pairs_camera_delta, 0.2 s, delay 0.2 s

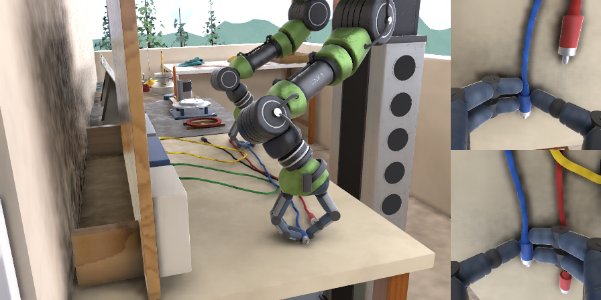R 73 -9 1353, 2 92 38, -99 7 -11, 9, tips 0 -14 129, 12 11 131, -12 14 131. L 146 163 789, 4 98 21, 100 -3 -2, 8, tips 0 13 130, 12 -12 131, -12 -13 131. Base. Camera 395, -3 -95 -30

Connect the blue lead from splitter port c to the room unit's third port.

R: position x=+0 y=+3 z=+1 rotation rx=+0.0 ry=+0.0 rz=-0.1 grip=-9 thumb thumb_x=+0 thumb_y=+16 thumb_z=-11 index index_x=+0 index_y=-11 index_z=-7 middle middle_x=+0 middle_y=-14 middle_z=-7 | L: position x=+0 y=+2 z=+1 grip=-8 thumb thumb_x=+0 thumb_y=-17 thumb_z=-12 index index_x=+0 index_y=+13 index_z=-8 middle middle_x=+0 middle_y=+15 middle_z=-9 | base forward=+0 left=+0 turn_left=+0.0
